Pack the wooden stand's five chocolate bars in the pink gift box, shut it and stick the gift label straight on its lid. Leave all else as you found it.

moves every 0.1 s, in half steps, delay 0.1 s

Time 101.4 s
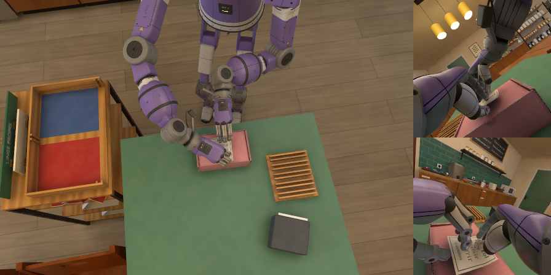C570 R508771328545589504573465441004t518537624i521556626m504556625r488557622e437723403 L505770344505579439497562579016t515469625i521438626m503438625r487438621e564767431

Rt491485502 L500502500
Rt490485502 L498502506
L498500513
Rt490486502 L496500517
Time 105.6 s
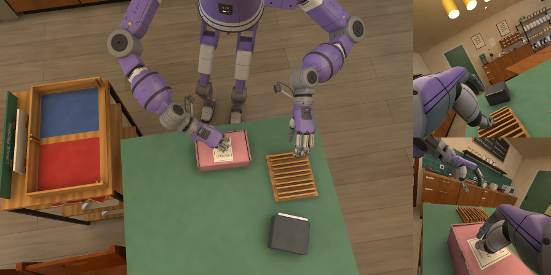C570 R506770341545589504573466441004t515537625i521556626m504556625r488557621e424721409 L565750328489583446490553584060t515490625i521416626m504416625r487415621e619735430

R502510501
R502496501t499497500
R497484501t498497500
R480482498t499497500
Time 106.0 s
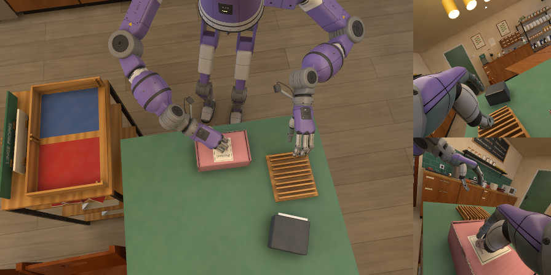C570 R506772341545589504574466442001t516540624i521556626m504556625r488557621e424722410 L565751328489583446490553584060t515490625i521416626m504416625r487415621e619736430

R463494497t500499500e483492507
R471514497
R487526498t500501500
R500522500t500501500
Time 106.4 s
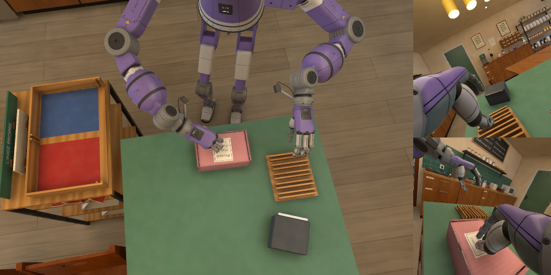C570 R501771340545589504573466441004t515537624i521556626m504556625r488557621e422722411 L564750328489583446490553584060t515490625i521416626m504416625r487415621e619736430

R502510501
R500496500t499498501
R502484494
R506480460
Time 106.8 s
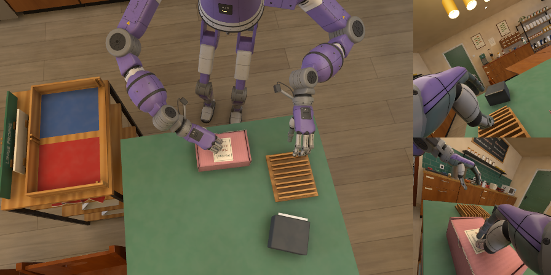C570 R501771340545589504574466442003t515538624i521556626m504556625r488557621e422722411 L565751328489583446490553584060t515490625i521416626m504416625r487415621e619736430

R509490434
R509512448
R503526478
R499522497
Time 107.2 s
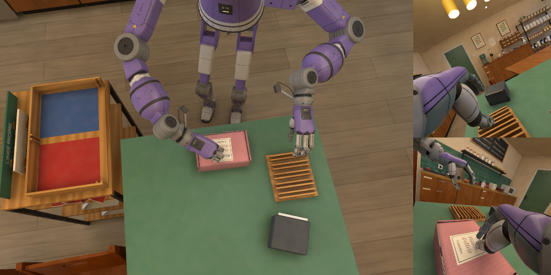C570 R502770330545589505574466442004t515537625i521556626m504556625r488557621e431722405 L565751328489583446490553584060t515490625i521416626m504416625r487415621e619736430

R499512502t499499500
hold
Rt498497500r500499500
hold
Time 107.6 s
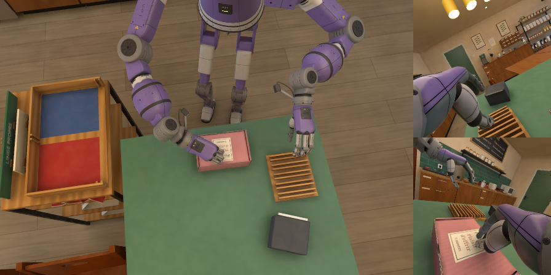C570 R502772330545589504573465442001t516540624i521556626m504556625r488557621e432723405 L564750328489583446490553584060t515490625i521416626m504416625r487415621e619736430

Rt498496501
Rt497496501
Rr500499501
L500500500
Rt497496501
Rt497496501r499499500
Rr499500500
Rt496495502
L498500499
R492496502t497488501i500506499m500506500r500505500
R481468499t497480501i500512500m500511500r500509500e476476500
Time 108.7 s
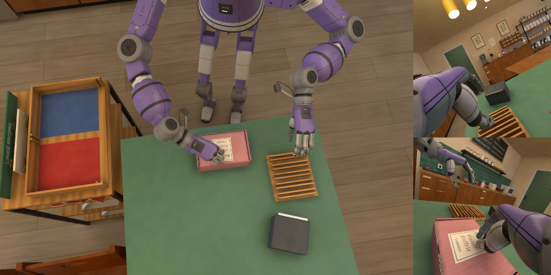C570 R502771330545589504573465442002t515539624i521556626m504556625r487556622e432723405 L564750329489583446490553584060t515490625i521416626m504416625r487415621e619736430

R463442494500504500500t498472499i500516500m500513500r501513500e459462503
R445432488498512499500t501480499i500517500m500514500r501514500e446460514
R427446486497522498500t502487499i500517500m500516500r501516500e440470527
R410458482494530498500t502495500i500512500m500514500r500512500e436476536
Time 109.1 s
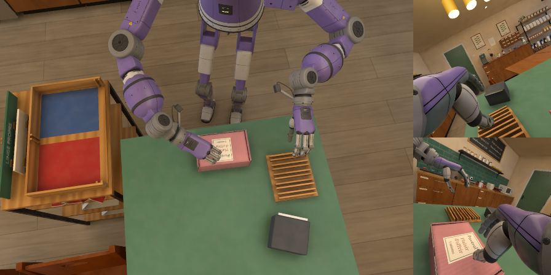C570 R495762329545589502571465439042t513514624i521572625m504570625r488570622e425717406 L564750328489583446490553584060t515490625i521416626m504416625r487415621e619736430

R403468479492534497500r500510500e438480540
R401472478492536497500
R401472478492536497500
R401472478492536497500
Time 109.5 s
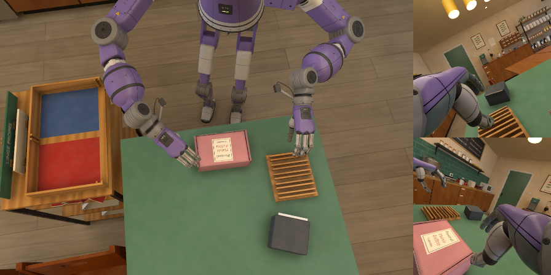C570 R476754324545588487554461426060t515509624i521584625m504584625r488584622e412712414 L564750328489583446490553584060t515490625i521416626m504416625r487415621e619736430

R414476480495530497500
R431482484497524498500
R456488489497516501500e485480511
R481494496497508501500
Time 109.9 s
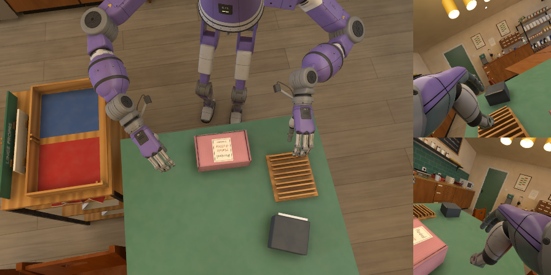C570 R456749319542586472535456417060t515509624i521584625m504584625r488584622e404708421 L564750329489583446490553584060t515490625i521416626m504416625r487415621e619736430

hold
hold
hold
hold
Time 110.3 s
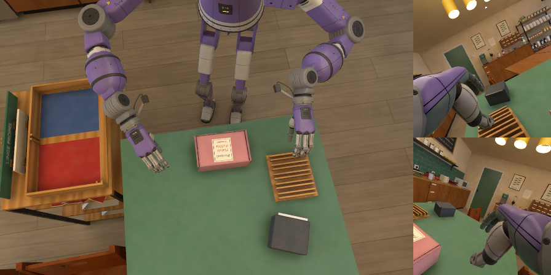C570 R455748319541586471533456417060t515509624i521584625m504584625r488584622e404707422 L564750328489583446490553584060t515490625i521416626m504416625r487415621e619736430

hold
hold
hold
hold
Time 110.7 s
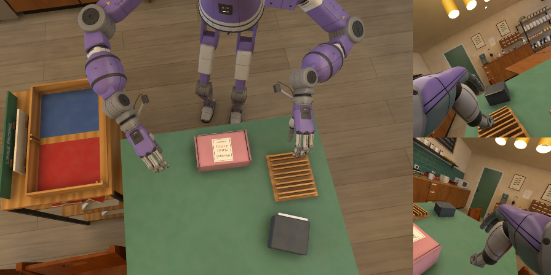C570 R455748319541586471533456417060t515509624i521584625m504584625r488584622e404707422 L564750329489583446490553584060t515490625i521416626m504416625r487415621e619736430

hold
hold
hold
hold
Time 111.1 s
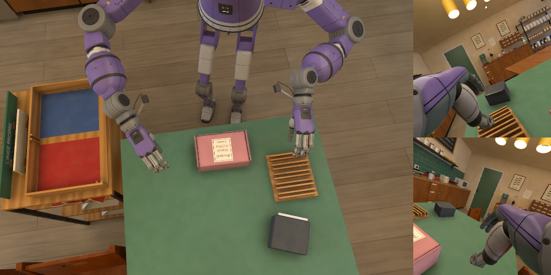C570 R455748319541586471533456417060t515509624i521584625m504584625r488584622e404707422 L564750328489583446490553584060t515490625i521416626m504416625r487415621e619736430

done
